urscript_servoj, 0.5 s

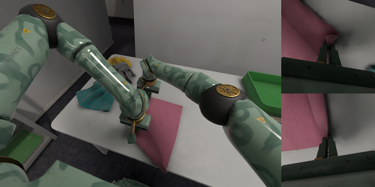R joints 92 -20 -105 34 -113 91 -152, 559 102 27, 0 -1 -100, 0 100 -1, 4. L joints 115 22 -130 127 95 -64 122, 364 102 32, 1 -1 -100, 0 100 -1, 8. Torso joints 235. Base. Head 18 50. Camera 185 24 515, 61 20 -77, 31 -95 0
servoj([1.6129, -0.3487, -1.8390, 0.6014, -1.9685, 1.5802, -2.6496]) # right
rq_move(246) # right
servoj([2.0136, 0.3760, -2.2667, 2.2091, 1.6542, -1.1186, 2.1372]) # left
rq_move(235) # left
set_torso([0.235])
set_base([0.000, 0.000, 0.0000])
set_head([0.3138, 0.8731])

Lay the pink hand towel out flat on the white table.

servoj([1.6116, -0.3432, -1.8342, 0.6049, -1.9649, 1.5756, -2.6509]) # right
rq_move(206) # right
servoj([2.0162, 0.3789, -2.2673, 2.2112, 1.6556, -1.1193, 2.1350]) # left
rq_move(205) # left
set_base([0.000, 0.000, 0.0001])
set_head([0.3124, 0.8727])
